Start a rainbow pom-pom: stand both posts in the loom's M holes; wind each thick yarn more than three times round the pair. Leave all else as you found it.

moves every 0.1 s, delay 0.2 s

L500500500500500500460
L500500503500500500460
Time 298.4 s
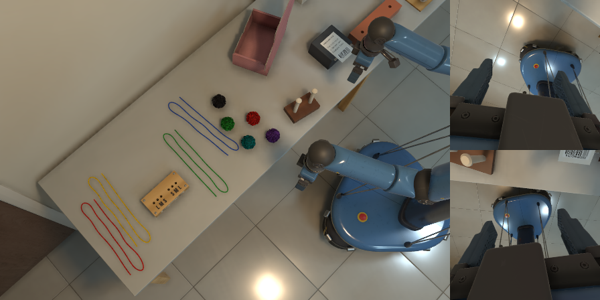C573 R614834429500600500549500587094e688801414 L568851340500600500549500587094e645803319

L500500509500500500460
L500500519500500501500
L500500531501500501500
L499499541501500501460
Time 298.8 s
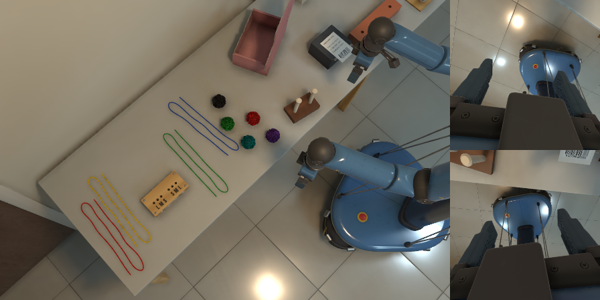C573 R614835429500600500549500587094e688801414 L568851343500600500549500587089e644803320

L499499548501500502500
L499500552
L499501552502500501500
L499500552502500502500
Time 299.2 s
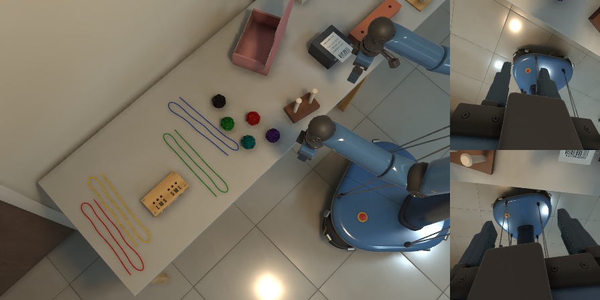C573 R614835429500600500549500587094e688801414 L568851362497600501549501587041e641802324

L499500552
L499500552501500502500
L498500552502500502500
L499499548
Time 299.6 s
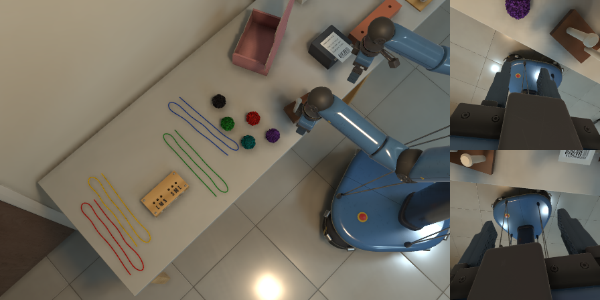C573 R613835429500600500549500587094e688801414 L568851386495600502549501587041e634799333

L499499542501501501500
L499500532
L500500520501500501500
L500499509
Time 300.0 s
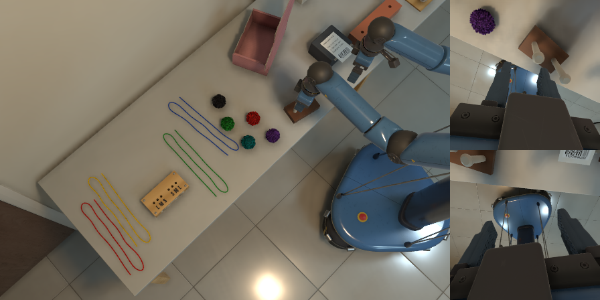C573 R613835429500600500549500587094e688801414 L567851406493600503549501587041e628794345

L500499503
hold
hold
L500501500
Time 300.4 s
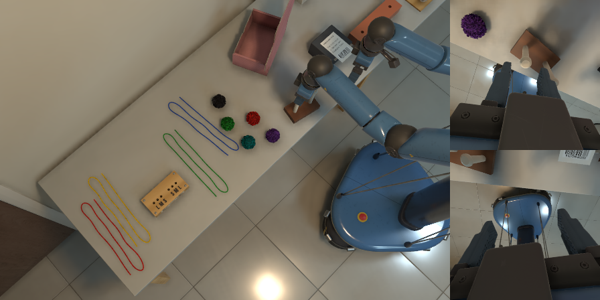C573 R614835429500600500549500587094e688801414 L567851410493600504549500587041e626792349

L500505500
L500510500
L499517501
L498522502
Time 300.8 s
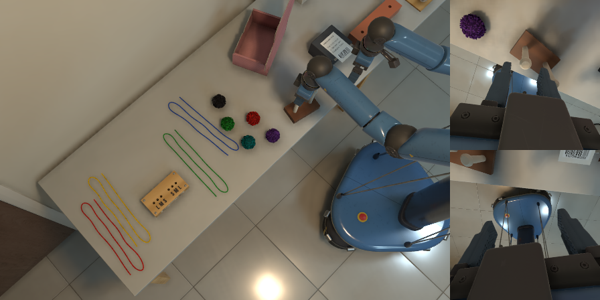C573 R614835429500600500549500587094e688801414 L567853410493600504549500587041e626792349

L498524501
L499523501
L499519501
L499512500
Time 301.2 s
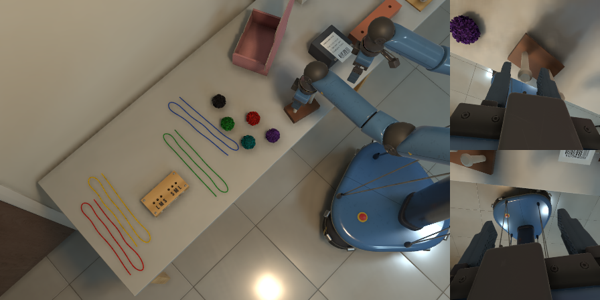C573 R613835429500600500549500587094e688801414 L566863410493600504549500587041e625791351

L500505500
hold
hold
hold
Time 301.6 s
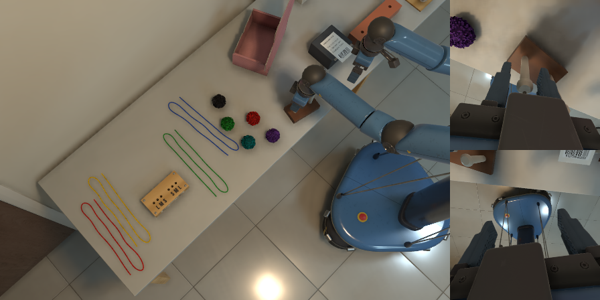C573 R613835429500600500549500587094e688801414 L566868411493600504549500587041e624790352

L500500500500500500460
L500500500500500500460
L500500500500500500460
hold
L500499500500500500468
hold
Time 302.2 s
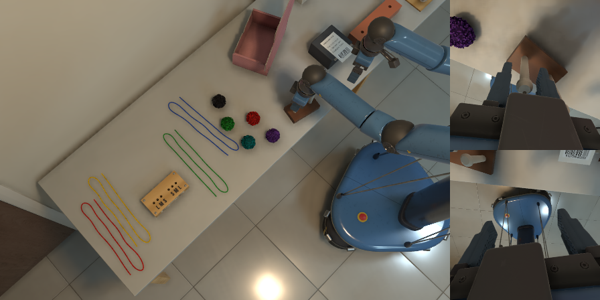C573 R613835429500600500549500587094e688801414 L566868411493600504549500587032e624790352

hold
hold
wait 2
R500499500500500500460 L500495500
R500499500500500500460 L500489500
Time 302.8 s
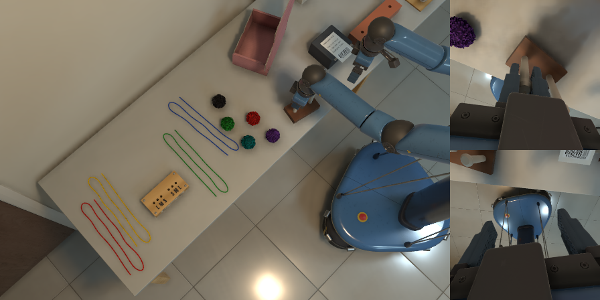C573 R613835429500600500549500587094e688801414 L566868411493600504549500587019e624790352

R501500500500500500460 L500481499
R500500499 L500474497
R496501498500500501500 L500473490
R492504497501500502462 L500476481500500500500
